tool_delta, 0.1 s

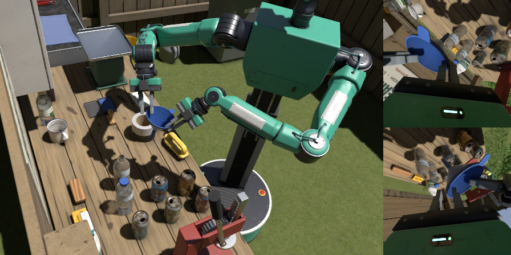R -47 893 914, 14 78 -62, 98 -20 -4, 26. L 44 921 867, -72 67 -19, 62 50 -60, 7. Camera 1259, 10 72 69, 99 -14 0

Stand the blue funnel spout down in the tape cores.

R501500505500500500500 L500500500500500500493
